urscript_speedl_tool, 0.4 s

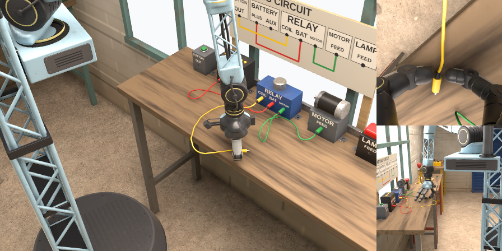R 83 1111 1114, 3 100 1, -1 -1 100, 14, tips 0 -20 158, 30 125 157, 0 18 160, -30 124 157. Base. Camera 1114, -5 66 75, 100 7 0

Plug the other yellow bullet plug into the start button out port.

speedl(in_tool([-0.002, -0.005, 0.000, 0.00, 0.00, 0.00]), a=5)
rq_move(251)
set_thumb([0.000, 0.016, 0.000])
set_index([0.000, 0.000, 0.000])
set_middle([0.000, -0.015, 0.000])
set_ring([0.000, 0.000, 0.000])
set_base([0.000, 0.000, 0.000])
